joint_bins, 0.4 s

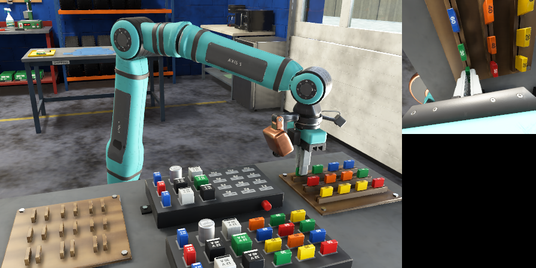R joints -46 5 99 0 77 132, 505 460 34, 0 0 -100, 100 7 0, 8. Camera 1283 1 460, -91 22 -36, 23 97 0

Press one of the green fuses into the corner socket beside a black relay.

141 120 120 128 144 115 0
